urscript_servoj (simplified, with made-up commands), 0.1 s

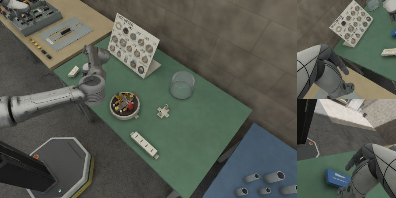R joints 70 35 -79 85 116 -65 -77, 581 -36 101, -1 0 -100, -62 79 1, 29, tips 13 19 134, 17 82 135, 7 47 80, -11 43 71. L joints 68 108 -78 127 94 -35 6, 526 441 314, 0 0 -100, -87 50 0, 12, tips 15 -31 134, 16 -71 135, 7 -47 80, -11 -43 71. Torso joints 867. Base. Camera 286 -822 1044, 39 37 -84, 69 -73 1
right: servoj([1.2302, 0.6171, -1.3730, 1.4777, 2.0250, -1.1329, -1.3424])
right: rq_move(184)
right: set_thumb([0.013, 0.019, 0.134])
right: set_index([0.017, 0.082, 0.135])
right: set_middle([0.007, 0.047, 0.080])
right: set_ring([-0.011, 0.043, 0.071])
left: servoj([1.1830, 1.8772, -1.3660, 2.2183, 1.6367, -0.6038, 0.1132])
left: rq_move(226)
left: set_thumb([0.015, -0.031, 0.134])
left: set_index([0.016, -0.071, 0.135])
left: set_middle([0.007, -0.047, 0.080])
left: set_ring([-0.011, -0.043, 0.071])
set_torso([0.867])
set_base([0.000, 0.000, 0.0000])

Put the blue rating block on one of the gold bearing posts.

right: servoj([1.2207, 0.5197, -1.3739, 1.3814, 2.0049, -1.2083, -1.4703])
right: set_thumb([0.014, 0.020, 0.134])
right: set_index([0.017, 0.081, 0.135])
right: set_ring([-0.011, 0.044, 0.070])
left: servoj([1.1836, 1.8777, -1.3654, 2.2213, 1.6342, -0.6043, 0.1172])
left: set_thumb([0.015, -0.032, 0.134])
set_base([0.000, 0.000, -0.0002])
